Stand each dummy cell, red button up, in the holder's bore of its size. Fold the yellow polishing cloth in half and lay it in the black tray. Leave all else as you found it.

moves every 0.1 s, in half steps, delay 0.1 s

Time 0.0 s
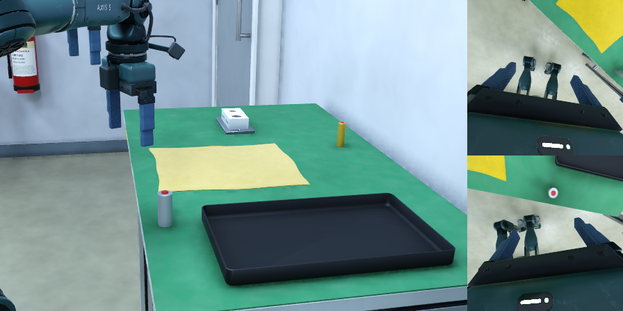C520 R459582499499600500559500419110e432523429 L421564584500600499559500419110e358521623

hold
B501500497
B505500490
B510499479
B516498467
B520497457
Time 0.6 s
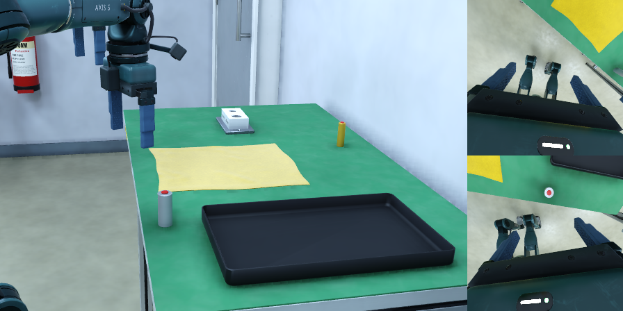C520 R461582496499600499556500417110e431523428 L425564582500600499555500417110e363521624

B525496448
B529496440
B532495432
B534495426
B537494421
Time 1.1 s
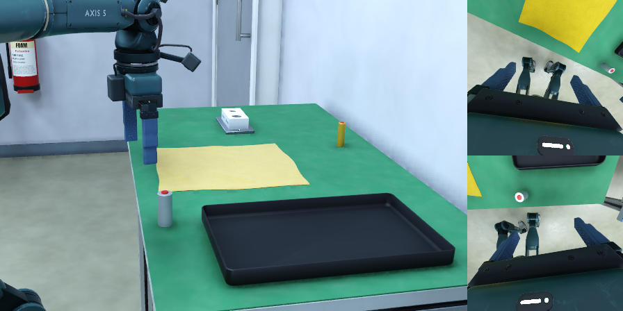C520 R467582477499600500537500407110e425523417 L451564569499600499537500407110e396521623

B538494419
B539493418
B538493417
B538493418
B537494421
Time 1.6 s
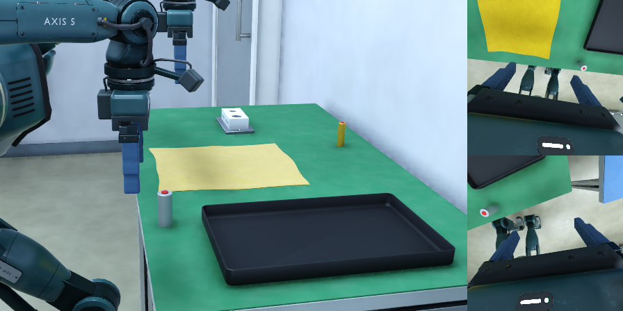C520 R468582449499600500508500400110e410523405 L480564542499600500508500400110e443521610

B535495427
B532495432
B528496438
B525496446
B520497456
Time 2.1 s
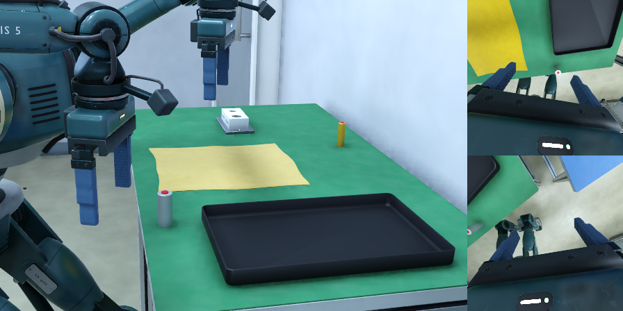C520 R463582426499600500483500401110e395523398 L498564513499600500483500402110e480521587

B516498467
B511499477
B506500488
hold
hold
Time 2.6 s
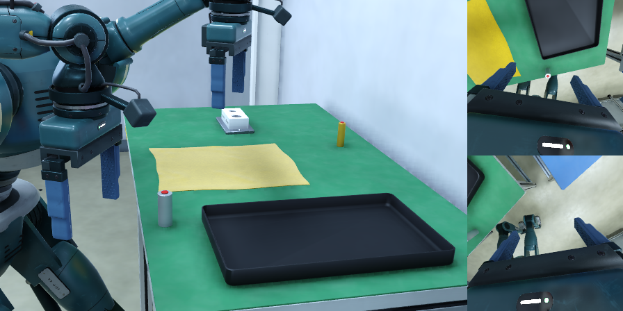C520 R460582418499600500474500403110e389523396 L502564502499600500474500404110e494521575

hold
hold
L498502500500500500460
R497506495507500495500 L490514500500496500460
R494514490512500490500 L478530499500490500460
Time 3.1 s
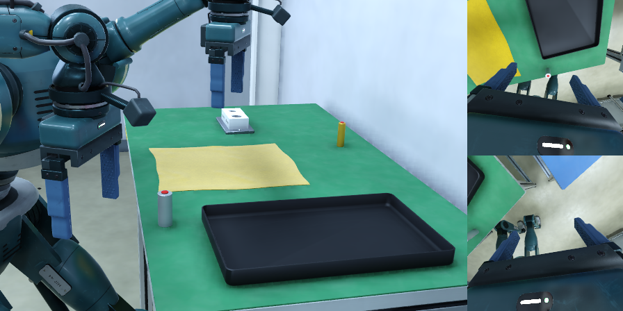C520 R460582418499600500474500403110e389523396 L502565502499600500474500403102e494521575

R489522485519500486500 L466546497500484500460
R487524483524500485500 L458556497500480500460
R489524485523500487500 L457554499500482500500
R492520488519500488500 L464546498500484500500
R494516490517498489500e519672490 L469540500500486500500
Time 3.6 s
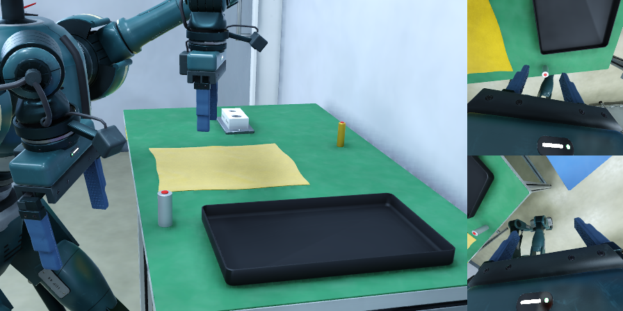C520 R457587415511598519475521405110e380547389 L492577501500600500488500401057e495523576

R494516490514500491500e527652506 L470542498500486500500
R496514489e517578508 L464548498500484500500
R508508493e502506500 L457552499500482502500e500502490
R513500497494500501500e487442493 L461550500500484502500
R515498497489500502500e483404492 L467540499500486500500
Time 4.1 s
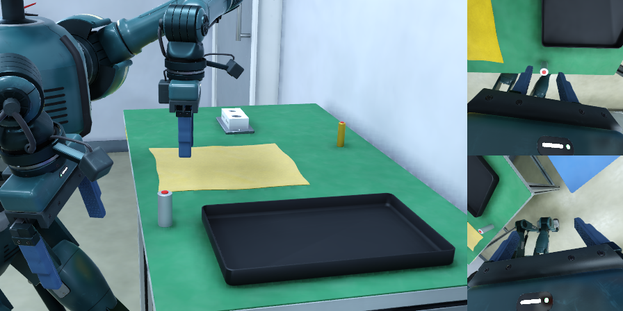C520 R458590413517595526477530407110e384575388 L483589501500600500503500400049e496525574

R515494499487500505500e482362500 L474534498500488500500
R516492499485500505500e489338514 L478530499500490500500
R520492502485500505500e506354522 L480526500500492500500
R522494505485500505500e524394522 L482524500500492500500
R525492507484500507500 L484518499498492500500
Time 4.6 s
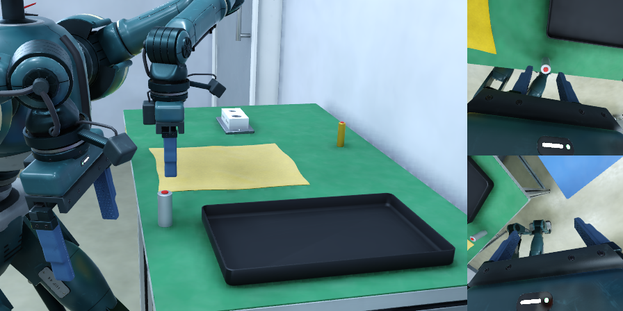C520 R462589413512598514476517404110e381541390 L477597501500600500512500401049e496525571

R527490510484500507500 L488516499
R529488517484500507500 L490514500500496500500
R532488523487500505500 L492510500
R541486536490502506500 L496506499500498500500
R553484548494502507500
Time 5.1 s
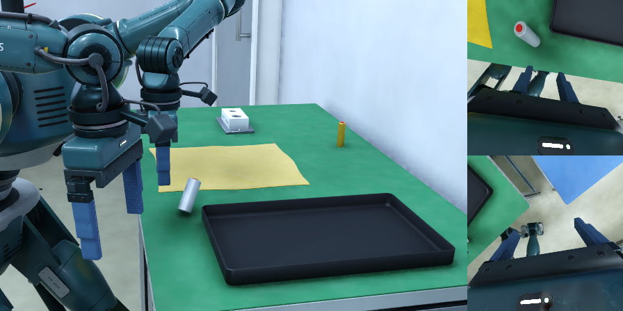C520 R470586417506600500475502403110e393521396 L474601500500600500517500401049e496526569

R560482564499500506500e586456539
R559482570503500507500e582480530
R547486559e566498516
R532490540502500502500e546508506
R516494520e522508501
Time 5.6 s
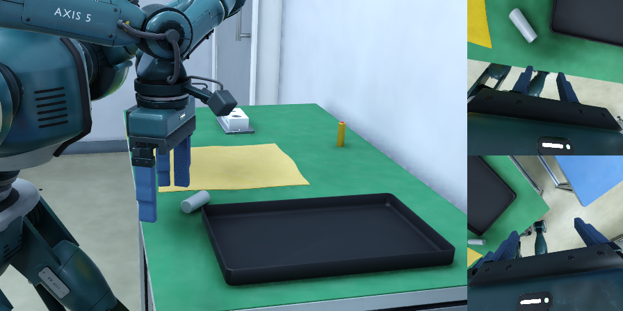C520 R483582432500600499474500403110e413512405 L474601500500600500517500401049e496526569

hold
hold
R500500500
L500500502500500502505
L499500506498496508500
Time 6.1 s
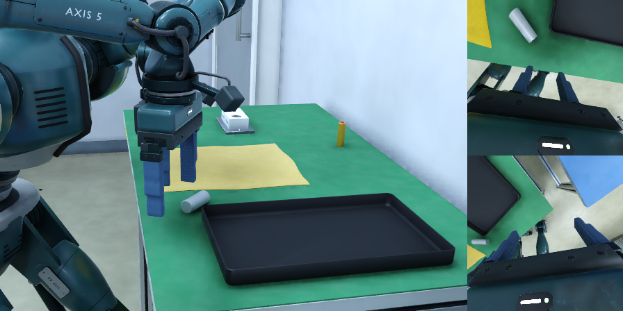C520 R484582434500600500475500403110e416513405 L474601500500600500517500401049e496526569

L496502509497492514500
L495502515493490521500
L496502520492488527500
L495502522491484533500
L496502520493484533500
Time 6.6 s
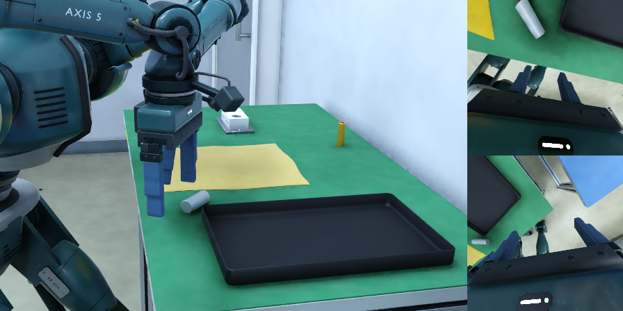C520 R484582434500600500475500403110e416513405 L473601504483598494525499403054e499531577

L498502518491484533500
L501500516491484533500
L503500515489484532500
L505500513487484532500
L506500511485484532500
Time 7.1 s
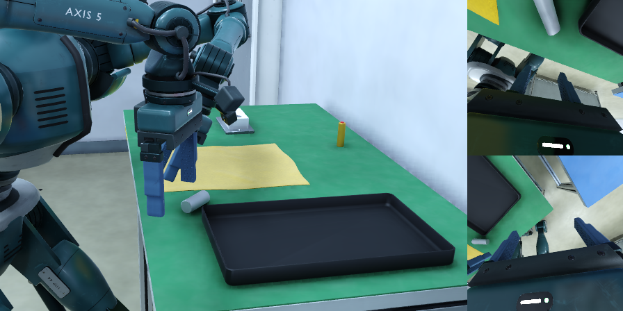C520 R485582434500600500475500403110e416513405 L473602508457588481539500408054e500543591

L508500510483484531500
L508498510485484530500
L510498508486486528500e488530538
L509498504489488522500e490520527
L507500504493492515500e494520519
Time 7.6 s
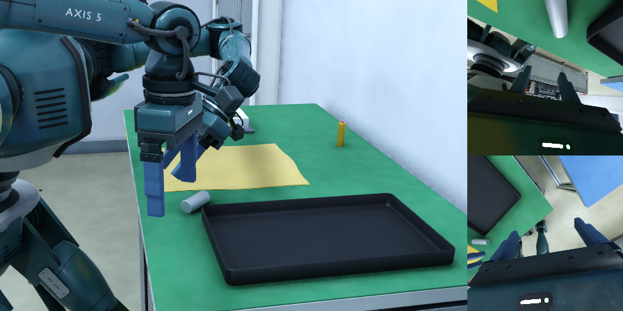C520 R484582434500600500475500403110e416514405 L475602511440571463552499415054e498554604

L503498503496496507500
hold
hold
hold
B500500501
B502497508
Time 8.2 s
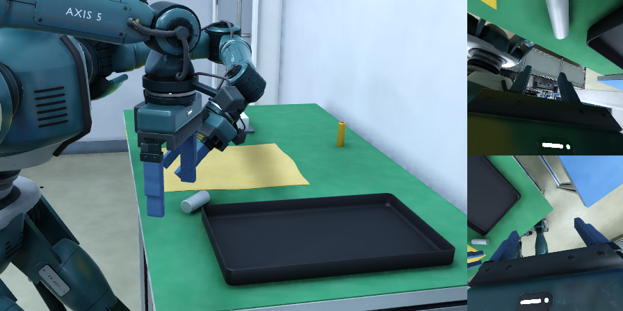C520 R484582434500600500475500403110e416513405 L476601511438567460554500416054e497556607

B505492521
B510486537
L500502498 B514482551
B518478563
B520475570
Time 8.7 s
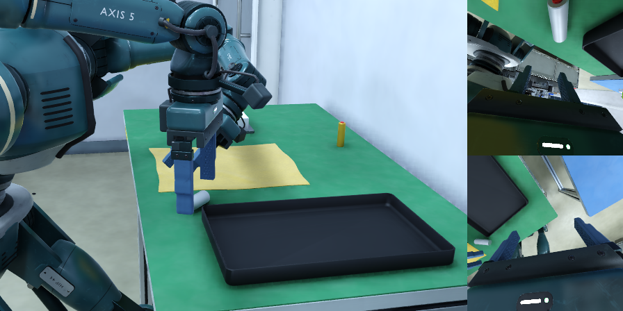C520 R495582437500600500484500401110e429513401 L478601513442567454562500422054e491556610

B521473573
B521474574
B520475571
B518478564
B515481553
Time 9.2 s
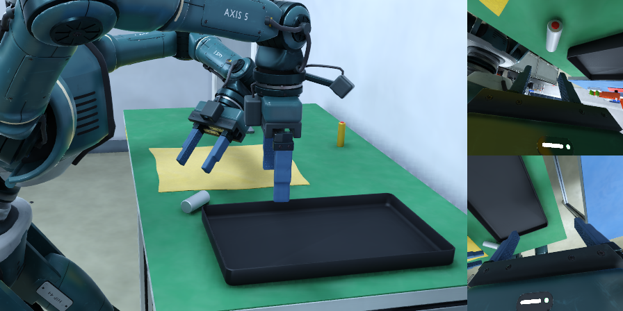C520 R521582449500600500510500401110e468513398 L486602518456567440580500440054e473557615

B512485541
B507491525
hold
hold
hold
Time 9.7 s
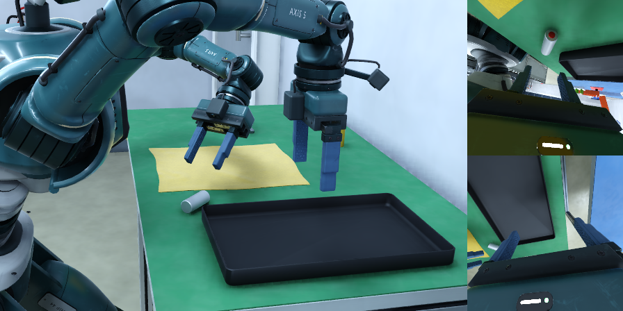C520 R533582458500600500523500403110e486513400 L489602522464567435587500451054e464557616

hold
L500502500500500500489
L500516500
L498534500500502500500
L498546500500504500500
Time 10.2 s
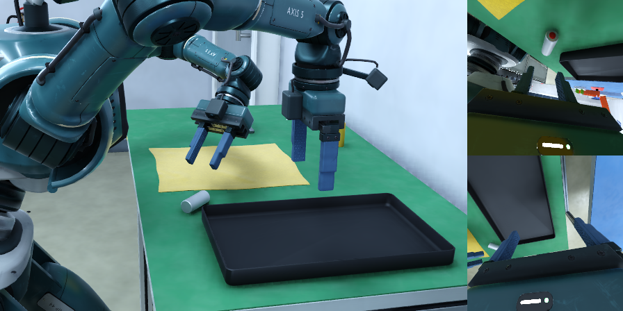C520 R533582458500600500522500403110e486513400 L489603522463567435587500451043e464557616

L498550500500504500500
L498544500
L500536500
L500530500
L500532500
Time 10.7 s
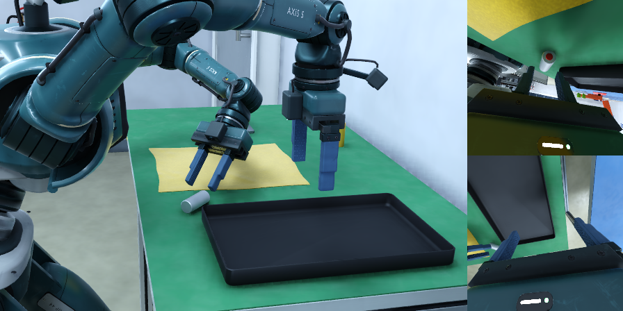C520 R533582458500600500522500403110e486513400 L489614522462567436586500449043e465563615

L500530500
L500526500
L500514500
hold
L500500500
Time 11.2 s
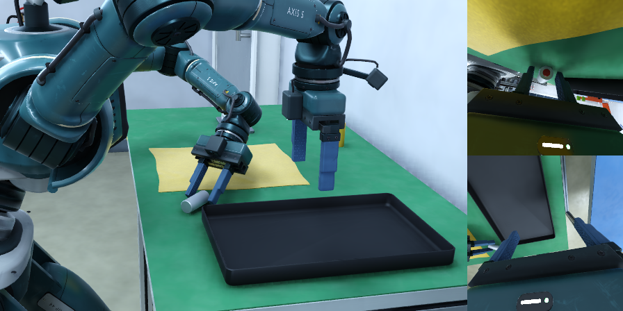C520 R533582458500600500522500403110e486513400 L489621522462567436586500449043e466566615

L500500500500500500460
L500500500500500500460
L500500500500500500464
hold
hold
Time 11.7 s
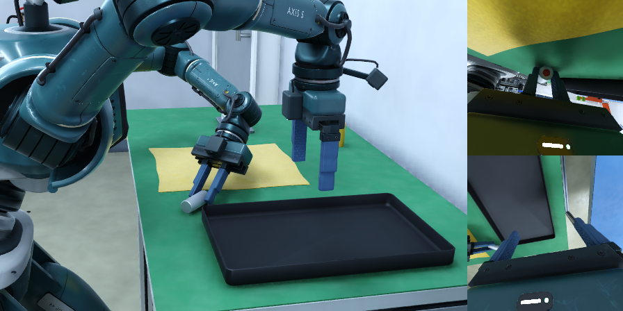C520 R533582458500600500522500403110e486513400 L489621522462567436586500449026e466566615

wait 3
L500478500e500482502
L500454500
L502424502
L502412511500500500500
L508420530509498496500
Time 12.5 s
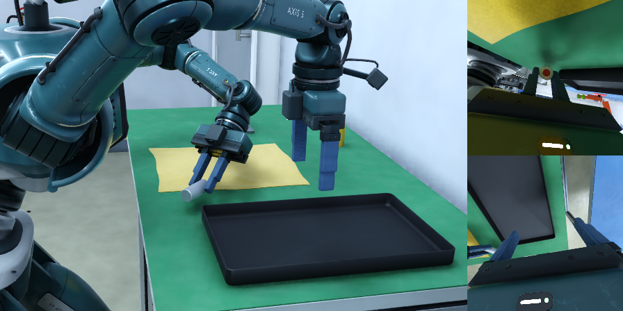C520 R533582458500600500522500403110e486513400 L489612522462567436586500449025e465562615

L513444552518496492500
L523470574525492487500e468454518
L528490590530490486500e460464522
L528498598532490486500e458470522
L528502600532492484500e461476518
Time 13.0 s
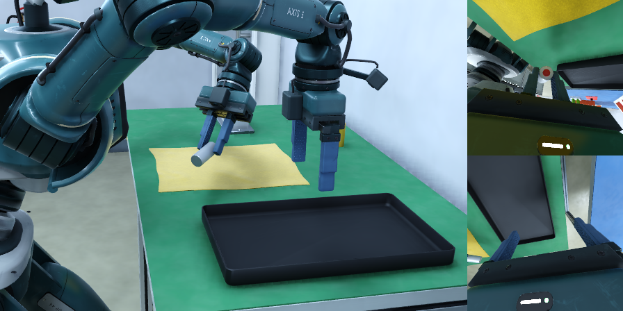C520 R533582458500600500522500403110e486513400 L493600537471580447589501454025e457551620

L529500602534490485500e464482517
L529500602534490485500e466482513
L531500603534490485500
L529500602534492485500
L527498604534490483500
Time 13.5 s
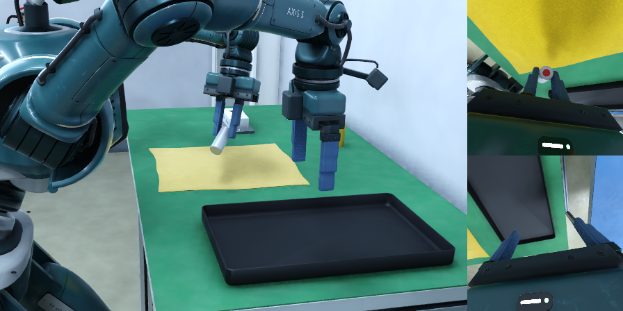C520 R533582458500600500522500403110e486513400 L500600563487595472592502462025e448546624

L524498605534490483500
L520498607535490487500
L517498610535490489500e474494509
L512496613537490492500e474496509
L508494614537492492500e474502509
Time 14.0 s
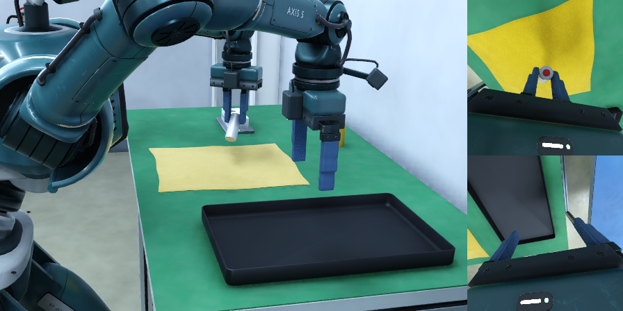C520 R533582458500600500522500403110e486513400 L505600591500600502596501471025e440545627

L506496614537492492500e474506509
L504494613537490492500e476504507
L503494617539490492500e478502506
L503492617539490492500
L504492613537490492500
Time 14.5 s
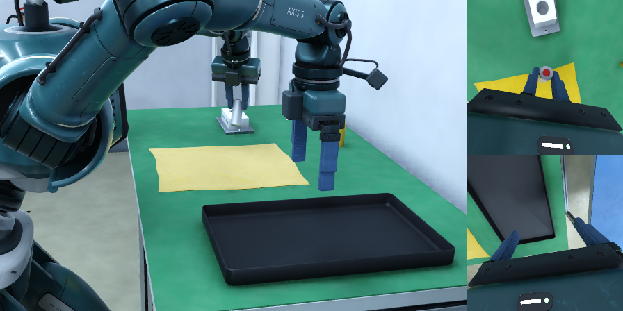C520 R533582458500600500522500403110e486513400 L506599620505594534598502480025e434546629

L504490613537490492500
L504492607536492493500
L502496597534492493500
L502506568524494495500
L501514541513498497500
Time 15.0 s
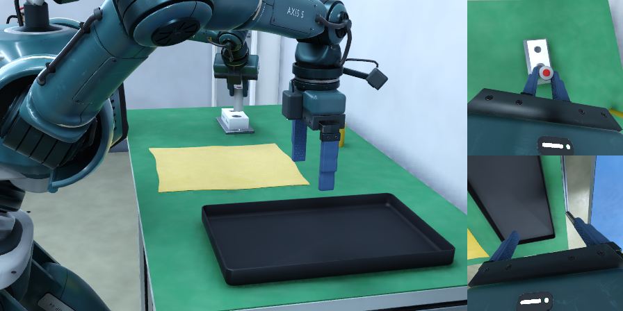C520 R533582458500600500522500403110e486513400 L506597648507578562599500489025e430548630

L503510517506500499500
L501504504
hold
hold
L495506497
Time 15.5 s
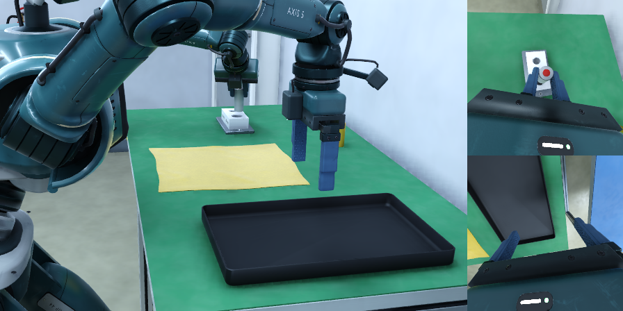C520 R533582458500600500522500403110e486513400 L507599654507574566599500490025e430549630

L491514494
L493520496
L497520497
L498520500
L500520498
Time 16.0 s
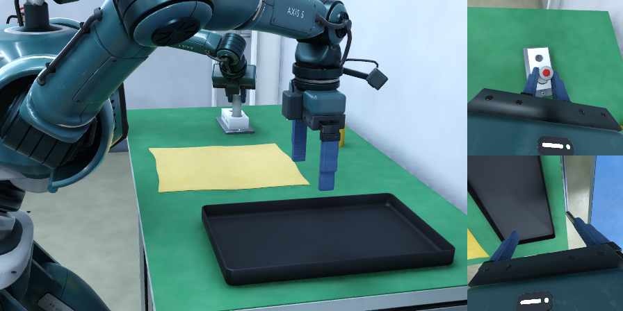C520 R533582458500600500522500403110e486513400 L505603653507574566599500490025e429551631

L500520500
L500520500
L500520500
L500518498
L500510498
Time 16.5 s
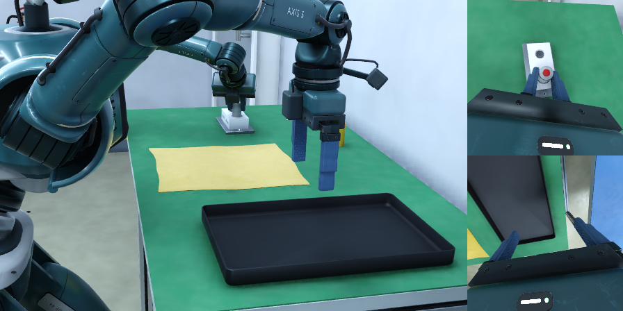C520 R533582458500600500522500403110e486513400 L505609653507574566599500490025e430552631

hold
hold
L500500500500500500515
hold
hold
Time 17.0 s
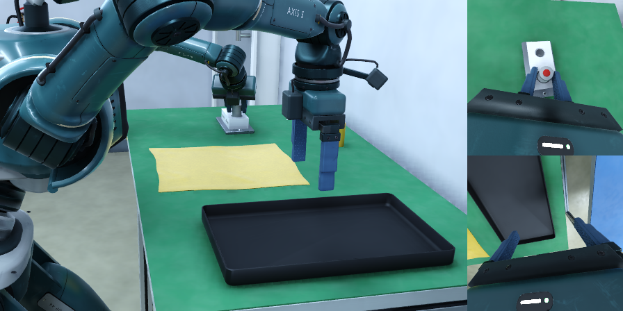C520 R533582458500600500522500403110e486513400 L505610653507574567599500490035e430552631

hold
L500490500e498490500
L500470500
L507448497500502500500
L516436493498504500500
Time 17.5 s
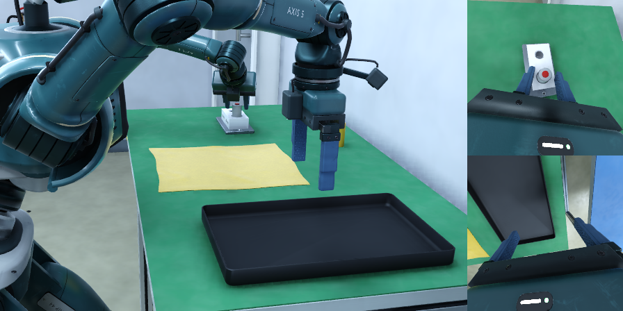C520 R533582458500600500522500403110e486513400 L506606653507574567599500490040e430551631

L541444482496510501500
L570470468495520505500
L594494455493528505500
L600506452491530504500
L600506452491530504500e572482468
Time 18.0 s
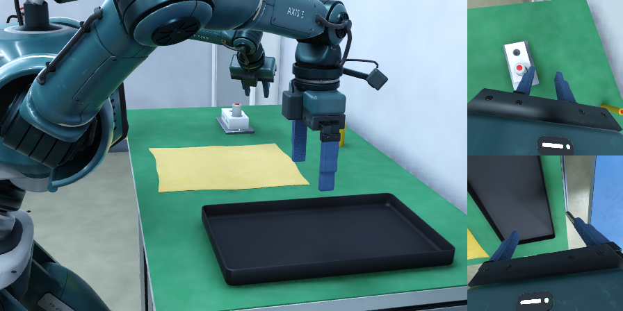C520 R533582458500600500522500403110e486513400 L522597646515578561597501474040e439546628

L600506452491530504500
L601504450491530504500
L601508450491530504500
L601506450491530504500
L598506452491530504500
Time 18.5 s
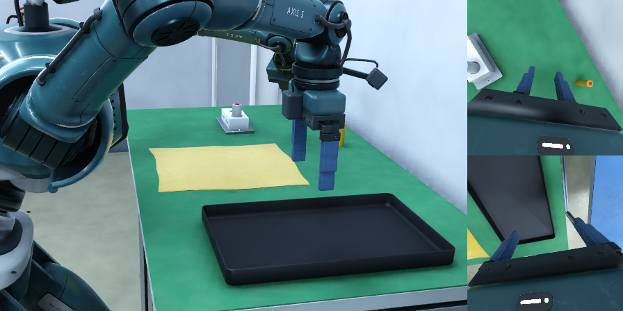C520 R533582458500600500522500403110e486513400 L548599633526584548586502449040e458544618

L596504453491530504500
L592506454491528502500
L578506461493524503500
L557504471496518501500
L534500483496510501500
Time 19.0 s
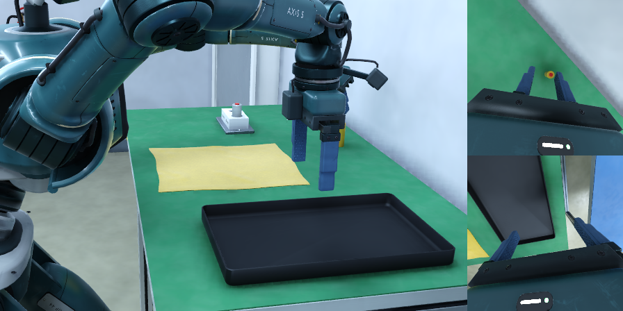C520 R533582458500600500522500403110e486513400 L571601622533588534572501430040e476549603

L514500493498504500500
hold
hold
hold
hold
L500514502
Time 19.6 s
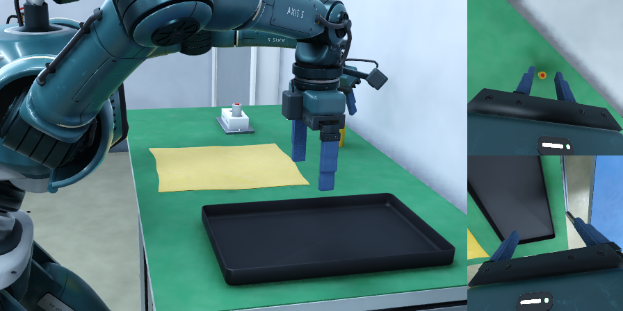C520 R533582458500600500522500403110e486513400 L574601621534588532569500428040e480550598

L500530502
L498544502
L498546500
L498544500
L500532500
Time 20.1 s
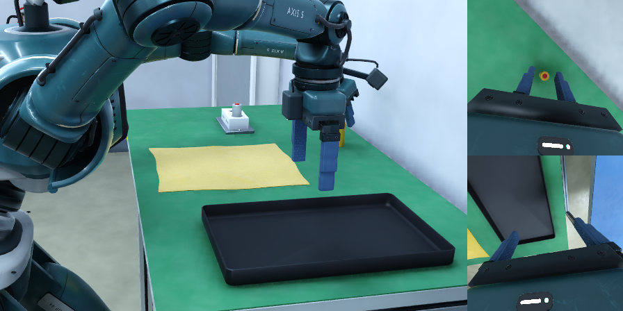C520 R533582458500600500522500403110e486513400 L573610621534588533570500428040e480554599

L498518500
L500506500
L500500500
L500500500500500500460
hold
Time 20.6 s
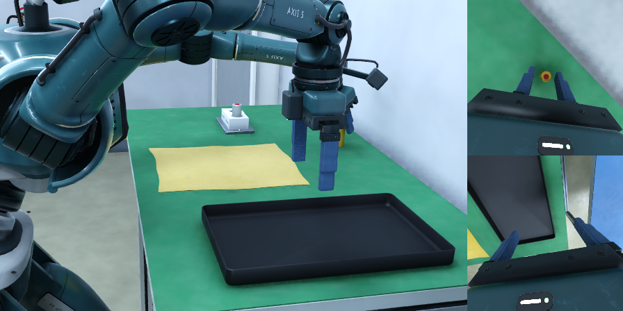C520 R533582458500600500522500403110e486513400 L573613621534588533570500428040e480556599

hold
hold
hold
hold
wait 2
L500478500
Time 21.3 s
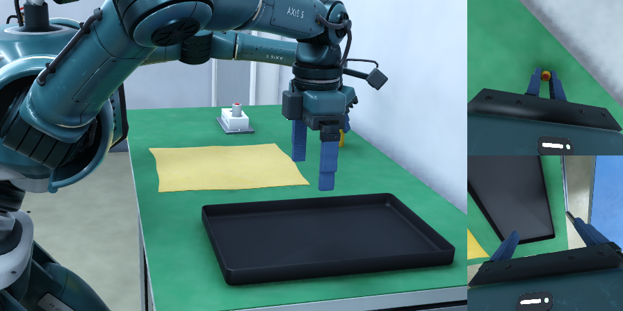C520 R533582458500600500522500403110e486513400 L573613621534588533570500428018e480556599

L500452500
L500422500
L493410503
L472414516
L447432536
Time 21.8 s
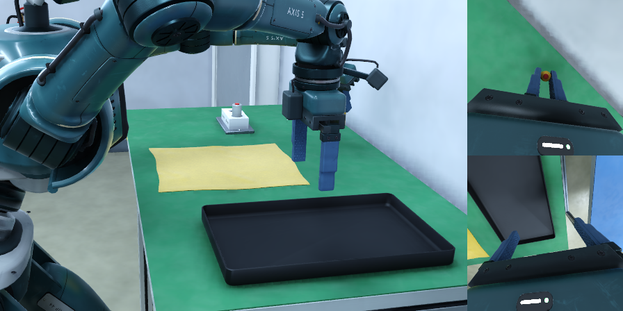C520 R533582458500600500522500403110e486513400 L572597621534588532569500428018e479550599

L425462553
L411486561500500502500
L407500562
L407500564
L407500564e409498554
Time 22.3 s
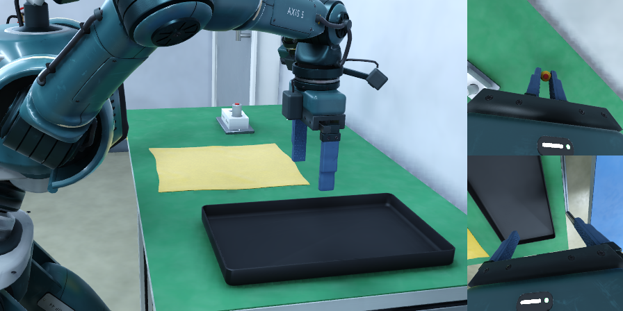C520 R533582458500600500522500403110e486513400 L551590635534588533569500428018e461544617

L405500563e406504547
L407500562
L407500564
L409498562
L407500562
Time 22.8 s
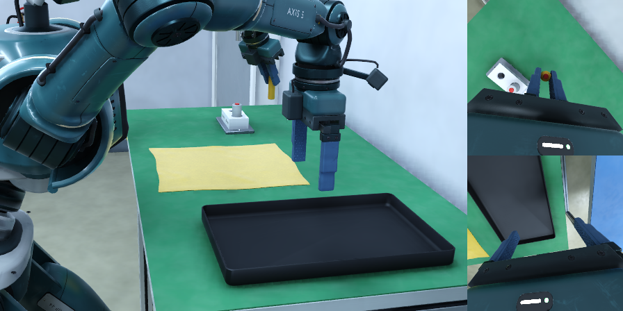C520 R533582458500600500522500403110e486513400 L527590651534588532569500428018e436547628

L409500562
L414502559
L431518546
L452534533
L476544517
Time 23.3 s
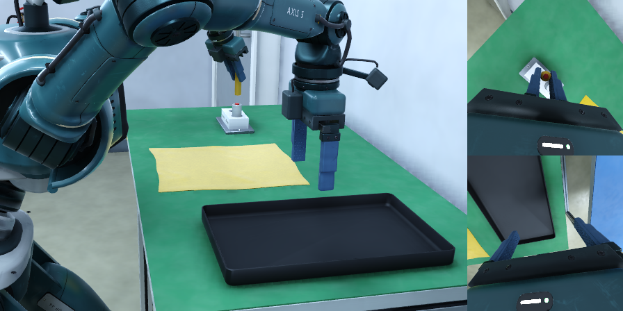C520 R533582458500600500522500403110e486513400 L505592665534588532569500428018e416554632

L490542506
L498526500
L500510500
hold
hold
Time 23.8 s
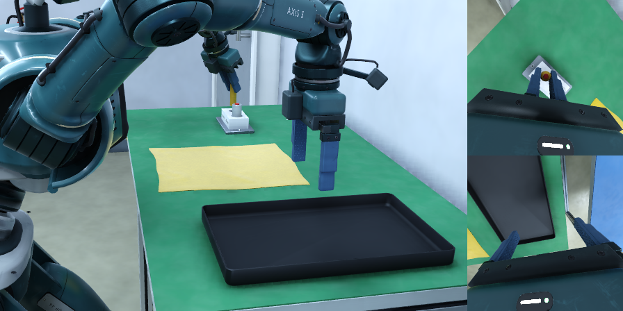C520 R533582458500600500522500403110e486513400 L503600667533588533569500428018e412557632

L500508498
L501516496
L500522498
L500520498
L500522500
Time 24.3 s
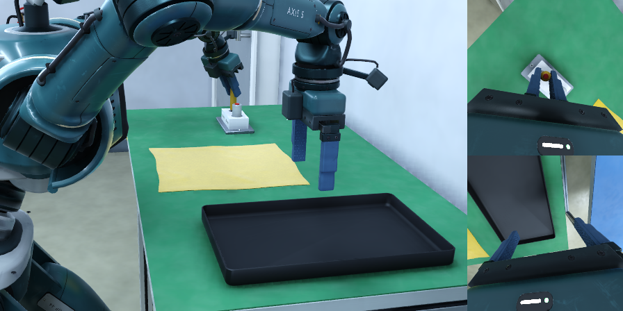C520 R533582458500600500522500403110e486513400 L503603666533588533570500428018e412557632

L500520500
L500522500
L500520500
L500520500
L500518500
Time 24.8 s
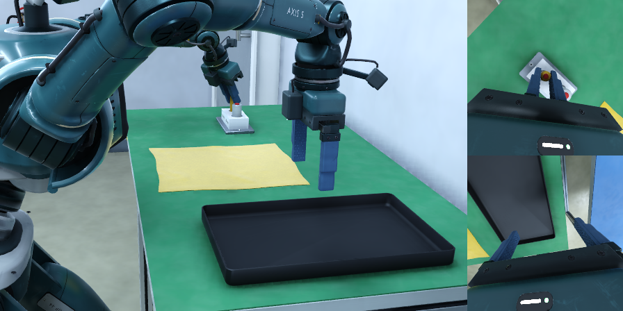C520 R533582458500600500522500403110e486513400 L503609666533588533569500428018e412558632

L500510498
L500504500
L500500500
hold
R500500500500500500460 L500500500500500500515
R500500500500500500460
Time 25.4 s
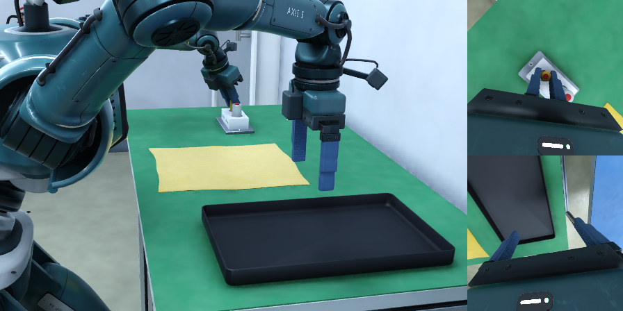C520 R533582458500600500522500403110e486513400 L503611666533588533570500428018e412558632

R500500500500500500460
R500500500500500500460
R500500500500500500460
R500500500500500500460
R500500500500500500468
